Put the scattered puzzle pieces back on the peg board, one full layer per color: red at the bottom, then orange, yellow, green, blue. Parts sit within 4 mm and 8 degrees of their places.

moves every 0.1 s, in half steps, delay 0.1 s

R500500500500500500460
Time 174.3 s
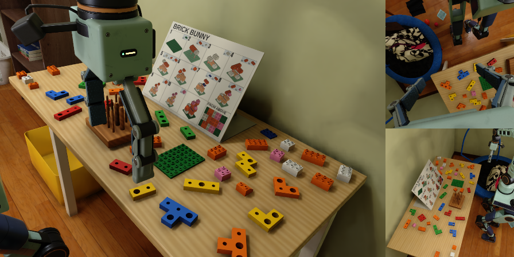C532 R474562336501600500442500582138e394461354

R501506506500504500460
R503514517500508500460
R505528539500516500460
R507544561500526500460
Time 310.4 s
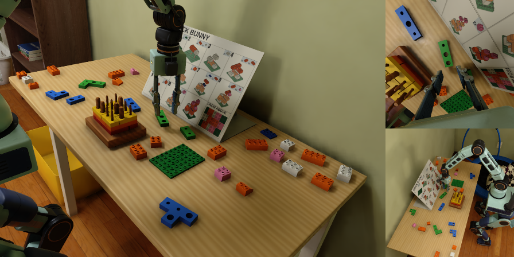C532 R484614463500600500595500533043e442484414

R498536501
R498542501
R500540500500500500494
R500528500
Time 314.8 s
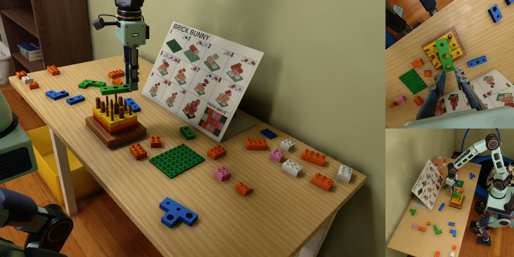C532 R457593462500600500452500588028e429470397

R474498499501452502500
R476500498501452502500
R474500499500454500500
R474500499500454500500
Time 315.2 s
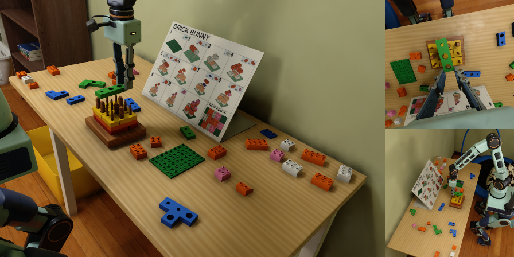C532 R451593461500600501424500565028e429470395

R476500498500454500500
R476500498500454500500
R474500499500452500500
R474498499501452502500
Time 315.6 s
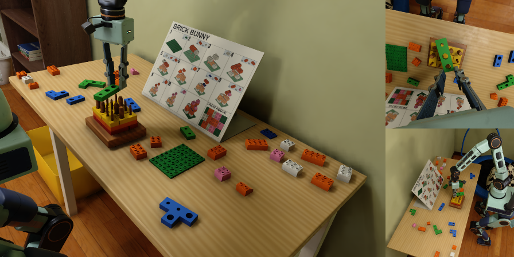C532 R446593461500600500406500535028e428469394

R474500499501452502500
R473500498500452500500
R476500498500454500500
R476500498500454500500e507502491
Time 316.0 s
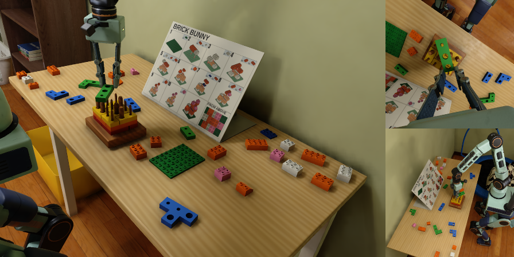C532 R440592461500600501400500499028e427469393

R474500499500454500500e509504492
R474500499500452500500
R474502499500452500500
R476506498501454502500
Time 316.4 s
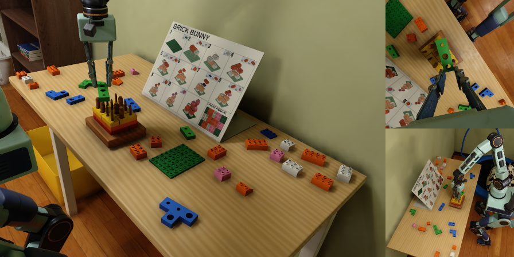C532 R434593461500600500407500464028e428469391

R477512500501458502500
R479516501500462500500
R486514499500476500500
R493510500500488500500
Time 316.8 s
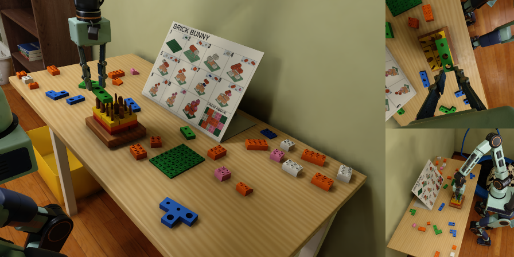C532 R430595461500600500421500438028e431470392

hold
R500502500500498500500
hold
hold
hold
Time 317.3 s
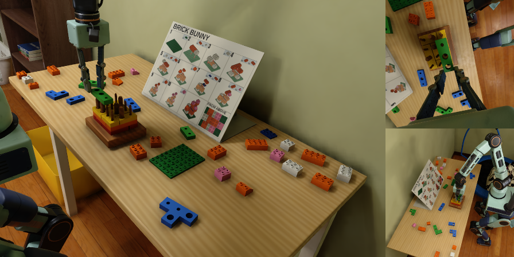C532 R429596461500600501424500435028e432471392

R500506500
R501512497
R501514497
R499510498500498500500
R498512501
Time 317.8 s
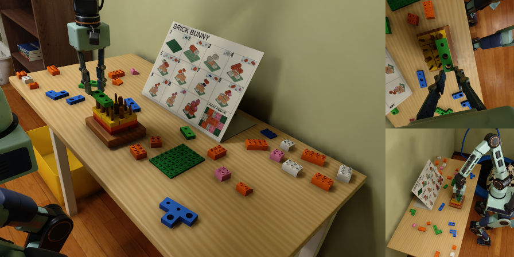C532 R429598460500600500424500435028e433471393

R500516500
R500520500
R499524498
R499526498
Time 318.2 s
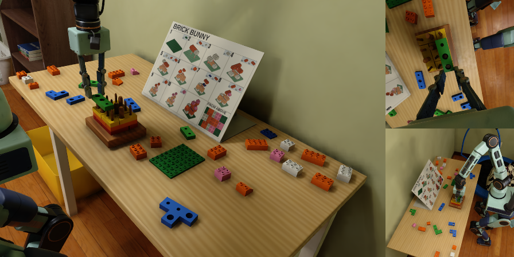C532 R429602460500600500424500435028e435473395

R500522500
R500516500
R500510500
hold
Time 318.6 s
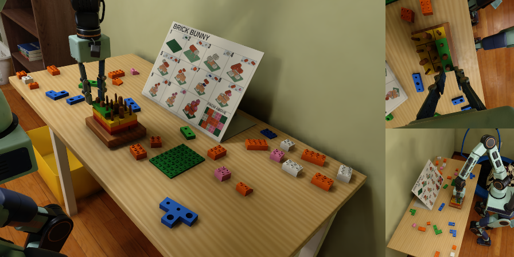C532 R429607460500600500424500435028e437475398

hold
R500500500
hold
R500500500500500500510
R500500500500500500509
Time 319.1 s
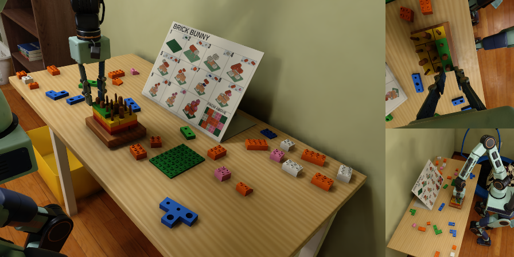C532 R429607460500600501424500435028e437475399

hold
hold
R500498500
R500486500
R501470502
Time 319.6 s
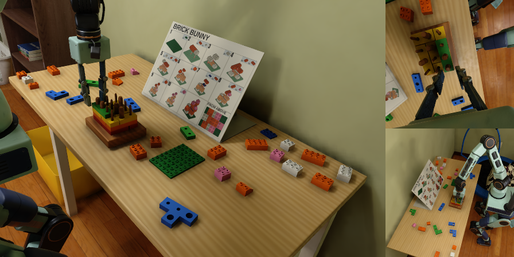C532 R429607460500600500424500435037e437475399

R499452503
R497444507e481484472
R490456522500494500500
R483476541500488500536
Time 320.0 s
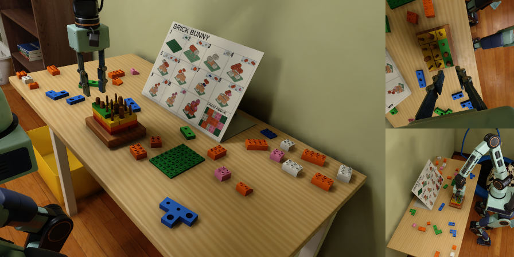C532 R429598461500600501424500435037e433471393

R469490565498482501500
R461498579498480501500
R457502587500478500500
R454502591502476499500
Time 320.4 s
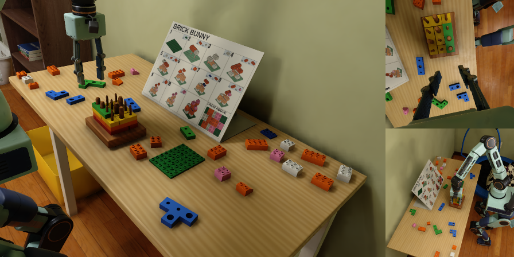C532 R423594473500600500433499426061e436475402

R453500593502474499500
R455502592500474500500e508548579
R455504592502476499500e504552580
R455510592503476501500
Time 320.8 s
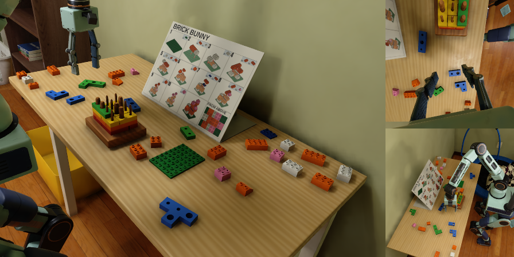C532 R413594493500600499448499415073e438485420

R457522587503476501500
R459536583503478501500
R461548582502478499500
R462554577502478499500
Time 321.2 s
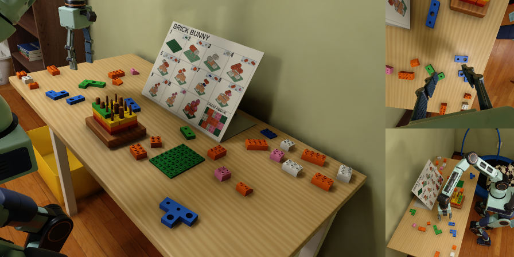C532 R404599513500600499463499407073e436497438

R464556576503480501500
R467552569503482501500
R475538552503488501500
R485524533503492498500
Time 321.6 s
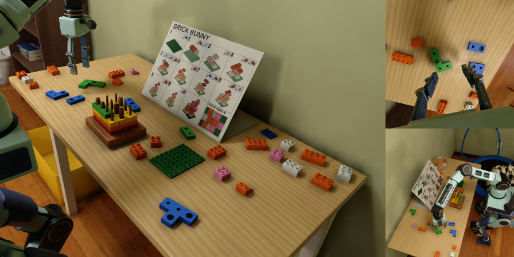C532 R396610529500600499478499402073e428513453

R496512516503496498500
R497504507503498501500
R499502503
hold
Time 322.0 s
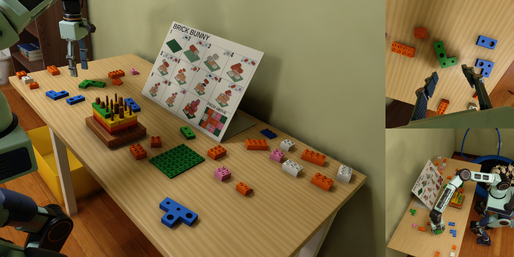C532 R393614533500600500482500402073e425517456

hold
R498502501
R496510500
R496524500e503516505
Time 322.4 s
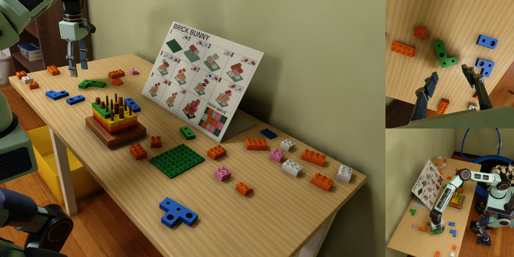C532 R393615533500600500482500402073e425517456

R497536499e504522507
R500542500e502524508
R499540498500498500494
R500526500
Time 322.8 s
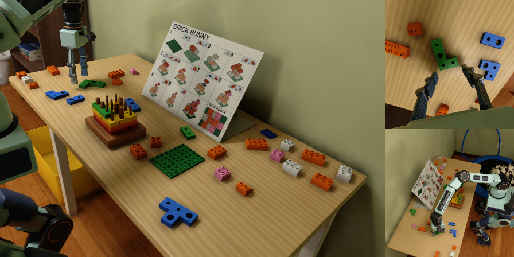C532 R393622533500600500482500402073e425521458

R500514500500500500500
hold
hold
R500498500500500500483
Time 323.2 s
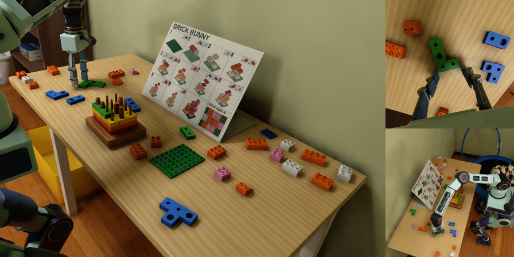C532 R393625533500600500483500402067e425523459

R500500500
hold
hold
hold
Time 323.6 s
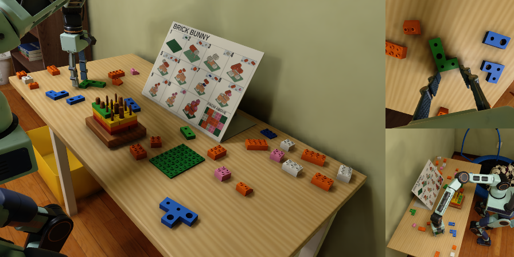C532 R393625533500600500483500402057e425523459

hold
R500490500500500500490
R502476499
R506450494500504500500
R510430489500510500500
R519416477500520500500
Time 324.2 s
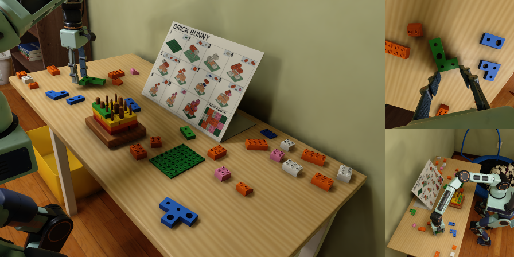C532 R393620533500600500481500402057e426520457

R529412466500528500500
R535414461498532501500e525438452
R538422458498536501500e524442451
R539444456497538499500e519448451
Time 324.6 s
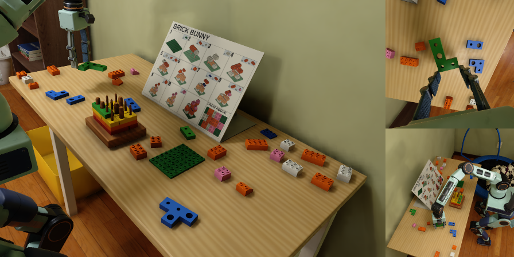C532 R398601526500600501463501407057e430506448

R539466456497538499500
R539484456498536501500
R540494455498538501500
R539500456498538501500
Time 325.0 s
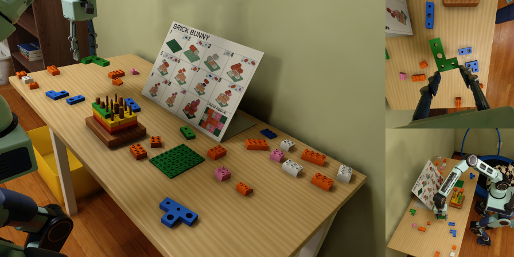C532 R407593517500600501439500421057e434495437

R539502456497538499500
R539500456499536498500
R539498456500536500500
R539500456500536500500
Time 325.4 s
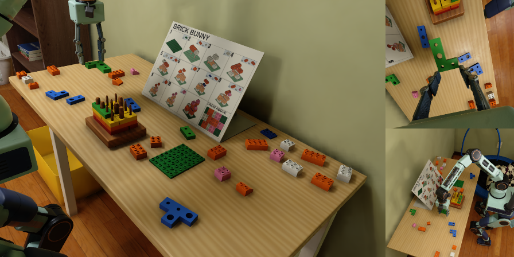C532 R415593507500600500419500441057e435488429

R539500456497536499500
R537500457497536499500e503480463
R539500456500538500500
R537500457500538500500
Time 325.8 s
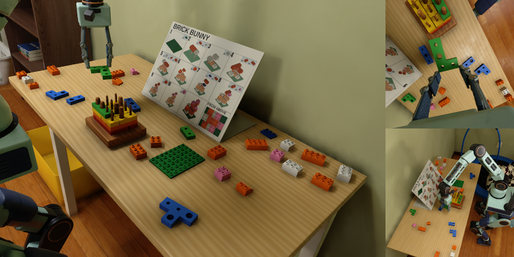C532 R424593497500600500406500466057e436483420

R539500456498538501500
R538500454498536501500
R539500456499536498500
R539498456499536498500
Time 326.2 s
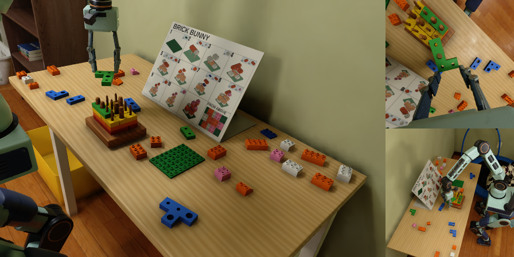C532 R432593488499600500400499494057e435478412

R537498457498538501500
R539500456498536501500
R539500456499536498500
R537500457499536498500
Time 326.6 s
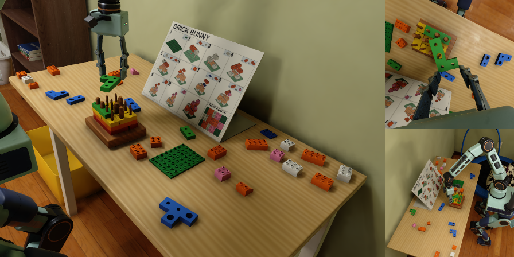C532 R441593478500600500402499522057e432474405

R539500456499538498500
R539500456500538500500
R539500456498536501500e496492474
R539502456498536501500e500494477
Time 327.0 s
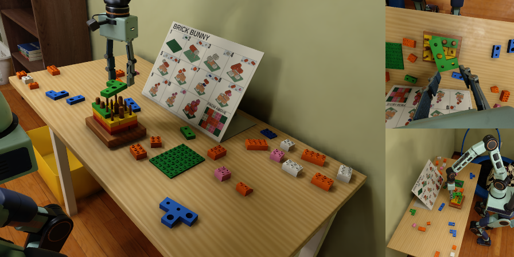C532 R449593468500600501412500548057e429471400

R535504458499536498500e496494481
R532510460499534498500e498496485
R529516466500528500500e502500492
R522516478500518500500
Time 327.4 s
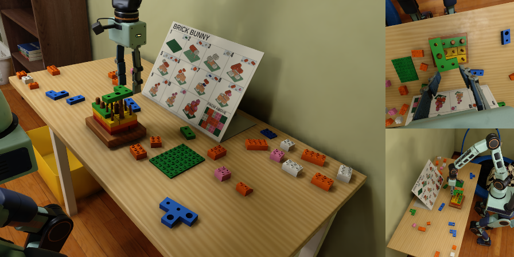C532 R456594459500600500428500570057e429470396

R510512489499510498500
R503506493
R501504497
hold
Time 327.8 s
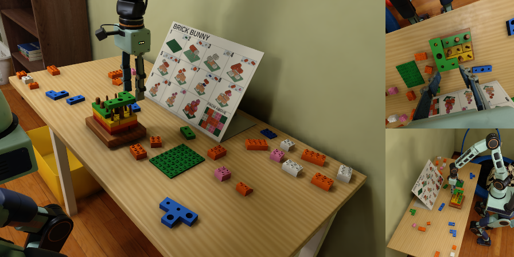C532 R459597456501600500435500576057e430470396

hold
R501500502501500502500
hold
R500500500
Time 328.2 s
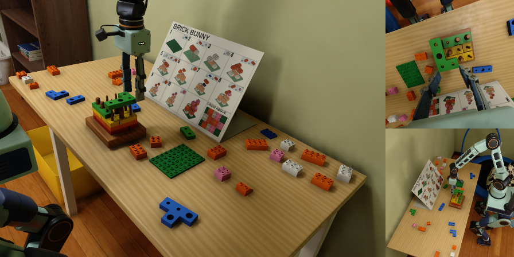C532 R460597456500600500435500576057e430470396

hold
hold
R500502500
R502506499
R502508499
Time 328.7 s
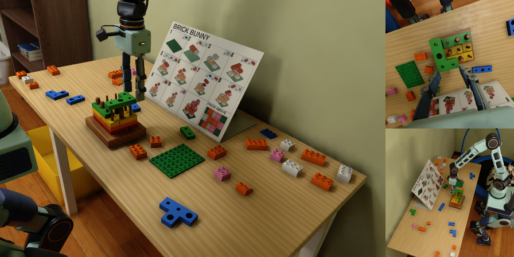C532 R460597456500600500435500576057e430471395

R500510500
R498512501
R500516500
R500520500
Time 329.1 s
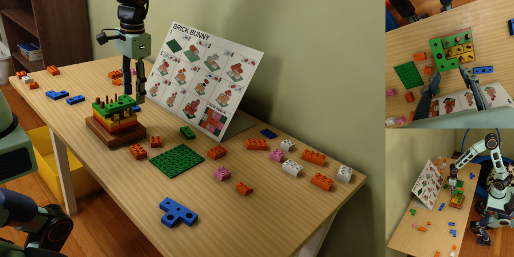C532 R460600456500600500435500576057e431471396

R500524500
R500524500
R499524498
R500518500
